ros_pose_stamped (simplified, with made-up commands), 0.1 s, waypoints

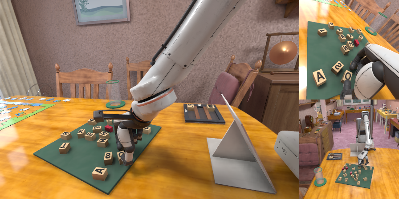R 668 -4 27, 14 10 -99, 60 -80 0, 21, tips 24 37 154, 24 97 157, 9 61 105, -14 57 94, -30 55 85. Base. Camera 471 361 376, 23 -91 -35, -97 -23 -4
pose: {position: {x: 0.6679, y: -0.0042, z: 0.0265}, orientation: {x: -0.945, y: -0.314, z: -0.081, w: 0.028}}
gripper: {position: 0.0209}
thumb: {thumb_x: 0.0236, thumb_y: 0.0370, thumb_z: 0.1542}
index: {index_x: 0.0237, index_y: 0.0970, index_z: 0.1569}
middle: {middle_x: 0.0092, middle_y: 0.0614, middle_z: 0.1048}
ring: {ring_x: -0.0142, ring_y: 0.0571, ring_z: 0.0938}
little: {little_x: -0.0301, little_y: 0.0551, little_z: 0.0849}
base: {forward: 0.0000, left: 0.0000, turn_left: 0.000}

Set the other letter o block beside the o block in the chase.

pose: {position: {x: 0.6681, y: -0.0048, z: 0.0259}, orientation: {x: -0.947, y: -0.308, z: -0.082, w: 0.028}}
gripper: {position: 0.0164}
thumb: {thumb_x: 0.0246, thumb_y: 0.0410, thumb_z: 0.1542}
index: {index_x: 0.0247, index_y: 0.0910, index_z: 0.1559}
middle: {middle_x: 0.0092, middle_y: 0.0614, middle_z: 0.1050}
ring: {ring_x: -0.0143, ring_y: 0.0572, ring_z: 0.0937}
little: {little_x: -0.0305, little_y: 0.0554, little_z: 0.0846}
base: {forward: 0.0008, left: 0.0001, turn_left: 0.000}
